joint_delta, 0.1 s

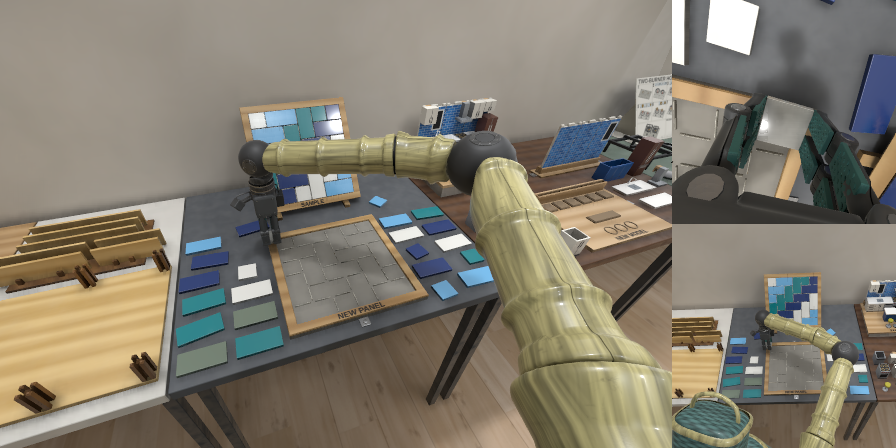R joints 97 21 78 85 -83 -81 -31, 816 28 62, 0 0 -100, 100 7 0, 47. Torso joints 624. Base. Camera 134 -19 624, 76 -16 -63, -21 -98 0

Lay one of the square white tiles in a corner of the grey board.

R498525495515496505475490
